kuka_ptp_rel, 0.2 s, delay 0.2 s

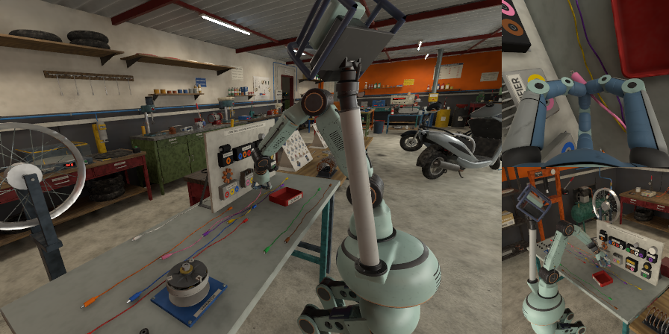R joints -9 14 114 -60 38 -68, 496 -50 869, 36 -46 -81, -46 67 -58, 1, tips 0 -7 130, 9 4 133, -8 3 133. Torso joints 142. Base. Camera -240 876 1333, 63 -72 -28, -76 -65 -5

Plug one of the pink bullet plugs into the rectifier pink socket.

PTP_REL {A1 3.05, A2 -2.15, A3 2.75, A4 -1.90, A5 -8.53, A6 -5.26}
GRIP(0.0)
